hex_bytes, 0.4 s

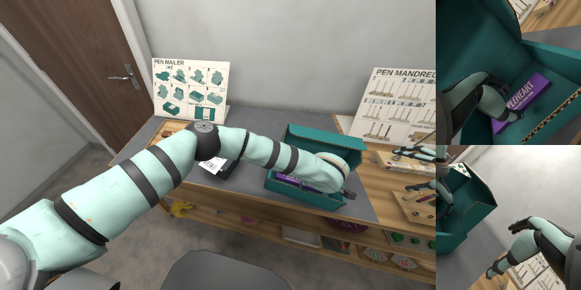R 485 349 211, -12 81 57, -16 -58 80, 81, tips 13 -10 103, 18 89 104, 4 89 106. L 283 472 260, 0 100 0, -41 0 -91, 46, tips 13 -10 105, 18 -68 105, 4 -69 106. Base. Camera 1352, -3 74 67, 100 4 0

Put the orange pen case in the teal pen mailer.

8008008008008008000008008008008008008008008008007C48F35388048017C66D9800800800800800800800800800800800800
